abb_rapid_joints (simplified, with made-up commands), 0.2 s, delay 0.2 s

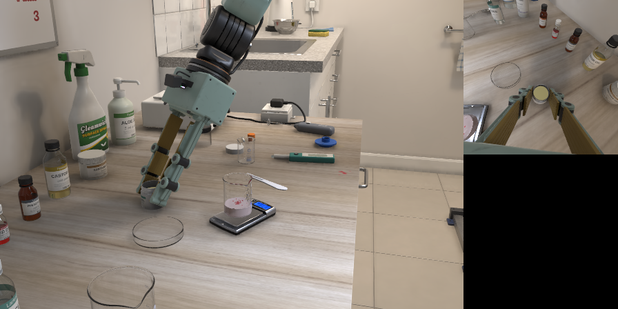R joints -8 63 85 74 24 67, 1016 270 34, 33 44 -84, 80 -60 0, 44. Torso joints 167. Camera 639 1021 404, 26 -90 -34, -96 -27 -1
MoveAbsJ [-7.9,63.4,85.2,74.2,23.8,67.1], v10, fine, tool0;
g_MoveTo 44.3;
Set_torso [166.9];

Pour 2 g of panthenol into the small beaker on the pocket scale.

MoveAbsJ [-7.4,60.1,88.9,80.4,25.3,60.5], v200, fine, tool0;
g_MoveTo 38.7;
